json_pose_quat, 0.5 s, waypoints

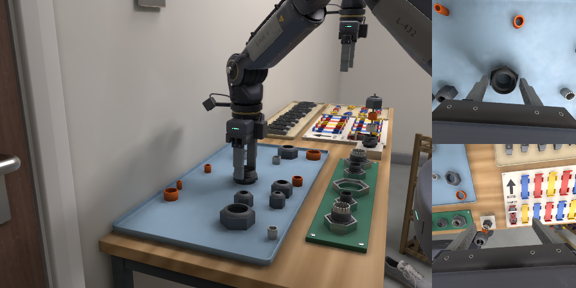R 372 -404 1056, 1 0 -100, 0 -100 0, 110. L 530 -1 854, 0 0 -100, -5 -100 0, 62. Base. Camera 240 806 1164, 39 -88 -28, -91 -41 -1
{"right": {"position": [0.372, -0.404, 1.056], "rotation": [0.000, 1.000, 0.000, 0.004], "gripper": 0.110}, "left": {"position": [0.530, -0.001, 0.854], "rotation": [0.001, -1.000, 0.025, -0.001], "gripper": 0.062}, "base": [0.000, 0.000, 0.000]}

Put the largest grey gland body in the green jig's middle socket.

{"left": {"rotation": [-0.001, -1.000, 0.025, -0.001], "gripper": 0.041}}
